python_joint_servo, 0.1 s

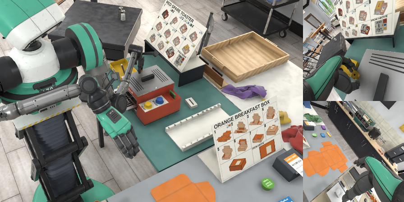R joints 107 16 -84 91 -105 79 -122, 482 86 521, 0 0 -100, 94 34 0, 96, tips 15 -12 123, 21 106 124, 4 106 125, -13 107 122, -28 104 102. L joints 24 5 119 120 -30 -74 8, -153 600 191, 0 -1 -100, 76 -65 1, 34, tips 15 -22 124, 24 -71 125, 6 -72 125, -10 -40 66, -22 -39 60. Torso joints 403. Base. Camera 1060 -255 1320, -58 45 -68, 58 81 4
right.servo_j([1.869, 0.271, -1.474, 1.582, -1.831, 1.382, -2.130])
right.gripper.move(0.096)
right.move_thumb(0.015, -0.012, 0.123)
right.move_index(0.021, 0.106, 0.124)
right.move_middle(0.004, 0.106, 0.125)
right.move_ring(-0.013, 0.107, 0.122)
right.move_little(-0.028, 0.104, 0.102)
left.servo_j([0.414, 0.092, 2.082, 2.087, -0.515, -1.295, 0.143])
left.gripper.move(0.034)
left.move_thumb(0.015, -0.022, 0.124)
left.move_index(0.024, -0.071, 0.125)
left.move_middle(0.006, -0.072, 0.125)
left.move_ring(-0.010, -0.040, 0.066)
left.move_little(-0.022, -0.039, 0.060)
torso.move(0.403)
base.move(0.000, 0.000, 0.000)

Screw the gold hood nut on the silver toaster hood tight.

right.servo_j([1.870, 0.271, -1.474, 1.585, -1.831, 1.383, -2.128])
left.servo_j([0.384, 0.118, 2.108, 2.061, -0.488, -1.299, 0.124])
left.move_ring(-0.010, -0.041, 0.066)
left.move_little(-0.021, -0.039, 0.059)
